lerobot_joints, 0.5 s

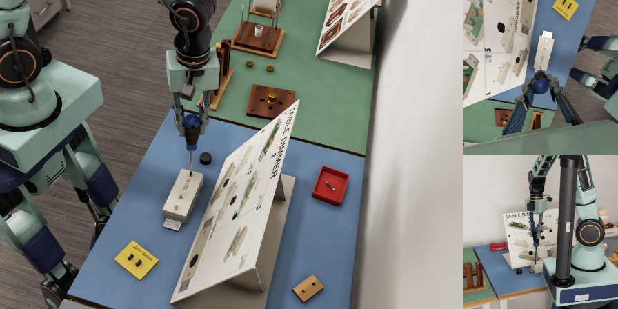R joints -69 13 -51 124 13 49 60, 369 137 1065, -1 0 -100, -78 -63 1, 31. Torso joints 430. Base. Camera 710 -442 1750, -25 61 -76, 89 46 7
{"j1.pos": -68.9, "j2.pos": 13.2, "j3.pos": -51.4, "j4.pos": 123.8, "j5.pos": 13.5, "j6.pos": 49.2, "j7.pos": 60.0, "grip.pos": 22, "t1.pos": 430.3, "forward.pos": 0.0, "left.pos": 0.0, "turn_left.pos": 0.0}

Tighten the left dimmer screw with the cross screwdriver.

{"j1.pos": -75.2, "j2.pos": 15.8, "j3.pos": -59.0, "j4.pos": 124.1, "j5.pos": 17.6, "j6.pos": 49.0, "j7.pos": 99.5, "grip.pos": 0, "t1.pos": 430.1, "forward.pos": -0.1, "left.pos": -0.1, "turn_left.pos": 0.0}
